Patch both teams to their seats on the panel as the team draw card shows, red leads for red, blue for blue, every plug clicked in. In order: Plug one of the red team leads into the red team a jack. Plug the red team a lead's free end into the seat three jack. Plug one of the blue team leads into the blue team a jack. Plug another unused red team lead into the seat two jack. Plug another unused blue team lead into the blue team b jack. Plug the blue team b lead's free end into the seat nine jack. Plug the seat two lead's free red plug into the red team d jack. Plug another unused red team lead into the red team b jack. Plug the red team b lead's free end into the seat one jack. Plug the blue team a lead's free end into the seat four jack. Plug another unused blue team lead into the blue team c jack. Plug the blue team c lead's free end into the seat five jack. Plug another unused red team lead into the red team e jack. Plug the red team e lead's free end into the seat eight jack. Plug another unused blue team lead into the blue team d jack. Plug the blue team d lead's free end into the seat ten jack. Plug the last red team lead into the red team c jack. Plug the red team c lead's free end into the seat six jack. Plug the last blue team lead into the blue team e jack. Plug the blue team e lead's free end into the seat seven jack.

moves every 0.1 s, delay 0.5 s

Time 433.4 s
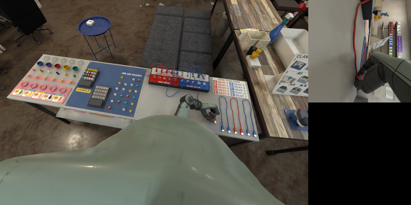C562 R603708327548558435583494556000t519542648i522570650m508552586r487549577e512661269

R500496500r500501497
R500487500t501510497i501490497m500501497r500501497
R500475501501499502500t501508497i501492497
R499466503504497504500m500501498r500501498
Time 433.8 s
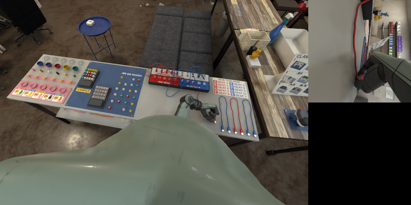C562 R603708327548558435583494556000t519542649i522570650m508553581r487549573e512661269

R497459509507494506500t502509497i502491497r499501499
R495454517509491509500t502511497i502489497
R493452524511489512500t502513496i502487496
R492453528513488513500t502515495i502485495r500501500
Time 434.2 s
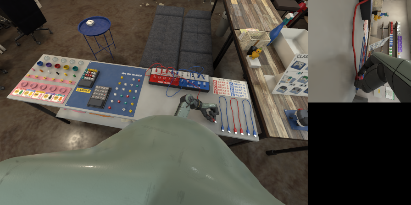C562 R602706326548558435583494556000t519542649i522569650m508553578r487550569e512661268

R491454530514487514500t502517495i502484494
R491456531515487515500t503519494i503482493
R492458531515487515500
R492461531515486515500t503518494
